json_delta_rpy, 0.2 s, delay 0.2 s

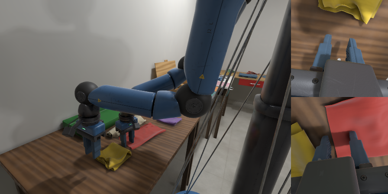R 394 137 14, -1 -6 -100, -22 -97 6, 36. L 396 334 82, 0 -1 -100, -100 0 0, 30. Base. Camera -2 626 456, 50 -80 -32, -84 -54 4

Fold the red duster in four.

{"right": {"position": {"x": -1.0, "y": -1.4, "z": 0.0}, "rotation": {"roll": 0.1, "pitch": 0.1, "yaw": -0.4}, "grip": 0.16}}
